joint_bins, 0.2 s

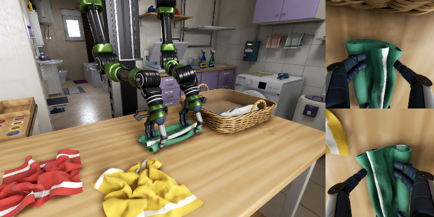R joints -11 14 77 -7 -55 -168, 602 -129 908, -6 0 -100, -100 -2 6, 60, tips 0 -38 146, 12 40 146, -12 39 147. L joints -20 14 78 -16 -58 -153, 582 60 909, -5 0 -100, 100 4 -5, 59, tips 0 39 146, 12 -38 147, -12 -37 146. Torso joints 777. Base. Camera 1112 -398 1263, -80 47 -36, 51 86 0

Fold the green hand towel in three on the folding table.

128 128 131 128 124 128 148 128 121 128 128 133 128 128 133 128 128 128 131 129 125 127 152 128 130 128 128 126 128 128 126 128 128 128 128 128
